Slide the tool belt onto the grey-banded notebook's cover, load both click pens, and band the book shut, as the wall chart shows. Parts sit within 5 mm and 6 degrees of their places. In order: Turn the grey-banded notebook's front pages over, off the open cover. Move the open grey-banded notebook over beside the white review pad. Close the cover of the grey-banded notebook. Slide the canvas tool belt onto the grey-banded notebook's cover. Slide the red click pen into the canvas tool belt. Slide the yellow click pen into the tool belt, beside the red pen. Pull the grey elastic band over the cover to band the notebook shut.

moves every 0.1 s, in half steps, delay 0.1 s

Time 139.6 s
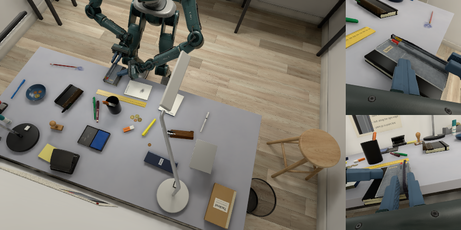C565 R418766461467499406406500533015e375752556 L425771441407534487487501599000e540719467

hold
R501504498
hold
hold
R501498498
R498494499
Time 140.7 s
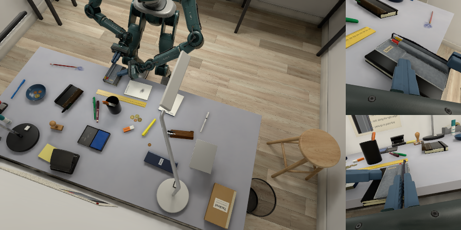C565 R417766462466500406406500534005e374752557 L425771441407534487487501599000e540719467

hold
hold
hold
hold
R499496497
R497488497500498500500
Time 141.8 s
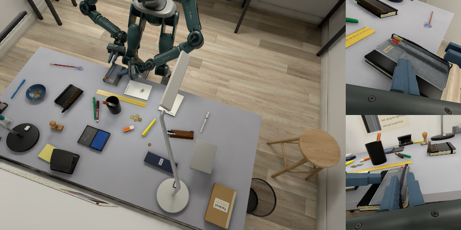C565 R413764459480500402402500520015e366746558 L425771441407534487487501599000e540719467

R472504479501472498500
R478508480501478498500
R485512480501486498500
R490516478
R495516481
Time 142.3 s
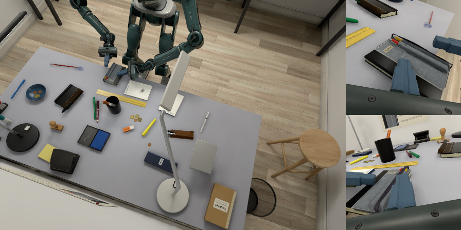C565 R407765454503500400400500497000e355737558 L425771441407534487487501599000e540719467

R501514483
R502510486
R504506491
R507504494
R509502495
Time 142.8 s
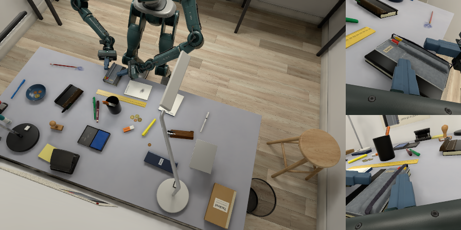C565 R407768450503500400400500497000e357739555 L425771441407534487487501599000e540719467

R508502497
R503502497
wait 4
R501504498
hold
hold
R504504495
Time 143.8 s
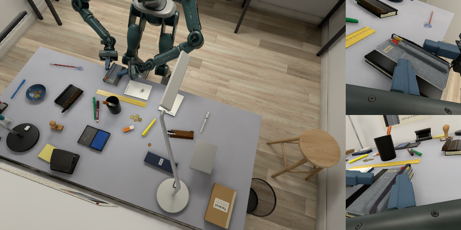C565 R409768450503500400400500497000e358739555 L425771441407534487487501599000e540719467

R507504494
hold
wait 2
R509504495
R511506494
R512506492
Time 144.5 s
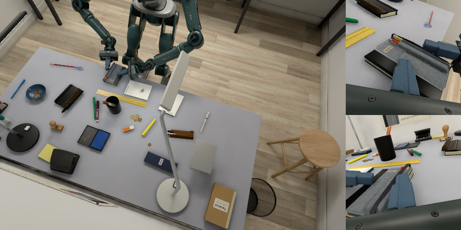C565 R409768450502500400400500498000e359740555 L425771441407534487487501599000e540719467

hold
hold
hold
R508504497 L506532501
R503504499 L504516500
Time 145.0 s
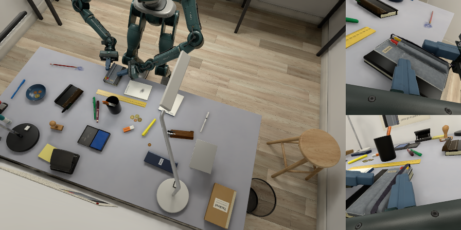C565 R410768449502499400400500498000e359740554 L425771441407534487487501599000e540719467

R497504501 L506498496
R497504501502498501500 L518492488504500486500
L531492483503502482500
L538496482502502479500
R498500499 L536504481503502482500
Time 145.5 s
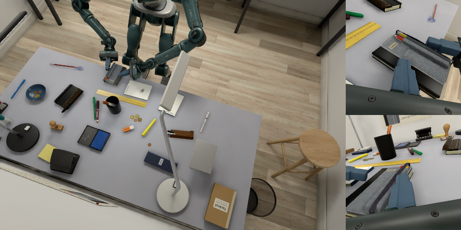C565 R409769449503500400400500497000e358740555 L430770439411544488487500599000e540709463

L520514489502502490500
L503522499
L492520503
L490512502
hold
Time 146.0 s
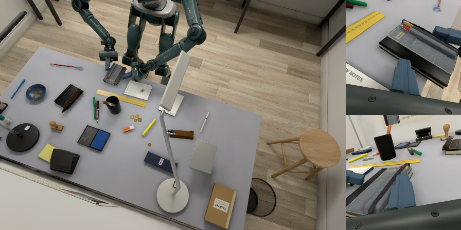C565 R409768449503500400400500497000e358740555 L433773437414550490488499599000e538703461

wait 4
R499500502
hold
hold
hold
R503500499 L495502502
R505500498 L492502503
R507502499 L492500503
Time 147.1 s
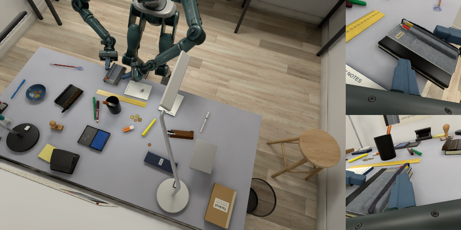C565 R409768450503500400400500497000e358739555 L432774437414550490488500599000e538703461

R508502497 L492500503
R510502498
R512502497
hold
L491498505
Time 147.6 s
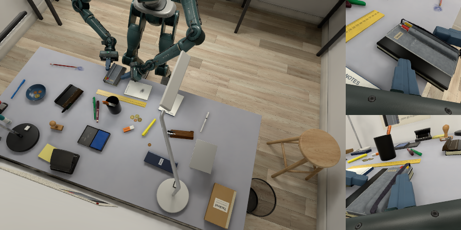C565 R410768449502500400400500498000e359740554 L431774437414550489488500599000e537704461

hold
hold
L491498507
R512502498
hold
hold
